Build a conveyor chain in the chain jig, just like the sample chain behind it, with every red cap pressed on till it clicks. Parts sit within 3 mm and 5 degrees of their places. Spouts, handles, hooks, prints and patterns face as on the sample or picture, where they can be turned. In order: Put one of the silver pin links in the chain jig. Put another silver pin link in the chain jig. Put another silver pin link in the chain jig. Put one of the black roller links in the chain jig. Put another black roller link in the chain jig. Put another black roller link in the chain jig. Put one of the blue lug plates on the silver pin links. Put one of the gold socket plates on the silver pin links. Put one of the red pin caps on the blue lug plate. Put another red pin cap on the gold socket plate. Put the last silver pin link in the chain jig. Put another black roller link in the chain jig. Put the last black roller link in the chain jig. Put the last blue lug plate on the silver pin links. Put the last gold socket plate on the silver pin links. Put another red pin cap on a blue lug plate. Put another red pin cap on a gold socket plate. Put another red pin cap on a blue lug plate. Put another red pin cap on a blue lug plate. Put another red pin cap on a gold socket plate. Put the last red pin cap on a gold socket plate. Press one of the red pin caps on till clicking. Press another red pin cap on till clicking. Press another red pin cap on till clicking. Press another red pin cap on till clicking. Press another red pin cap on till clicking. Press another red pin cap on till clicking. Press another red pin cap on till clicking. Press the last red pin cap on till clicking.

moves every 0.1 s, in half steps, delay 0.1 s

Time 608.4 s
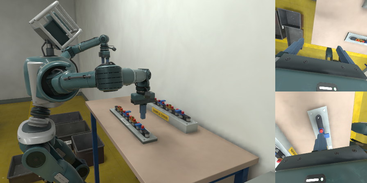C514 R507592479500600500409500458000e477528411 L438549633500600500543500410110e367518636

R492452495500500500540
R480432476500500500540
R466428451500500500540
R452450428500500500540
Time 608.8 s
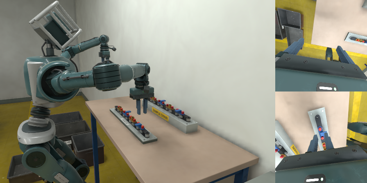C514 R504581476500600500409500458032e472527406 L438549633500600500543500410110e367518636

R443476414500500500540
R443496414498500502535
R449504424
R461510443
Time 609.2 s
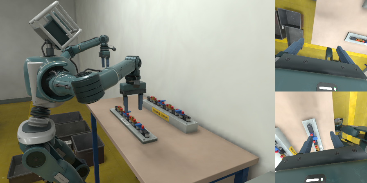C514 R492576459499600500410500457068e457536392 L438549633500600500543500410110e367518636

R473514462
R484510481
R496504494
hold
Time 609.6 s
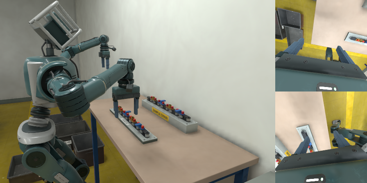C514 R487578452499600500410499457080e452541389 L438549633500600500543500410110e367518636

hold
hold
hold
hold
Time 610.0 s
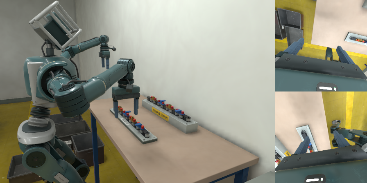C514 R487578452499600500410499457080e452540389 L438549633500600500543500410110e367518636

hold
hold
hold
hold
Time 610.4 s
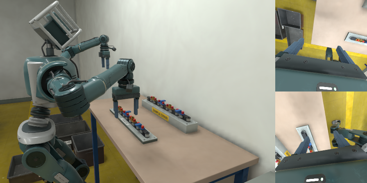C514 R487578452499600500410499457080e452540389 L438549633500600500543500410110e367518636

hold
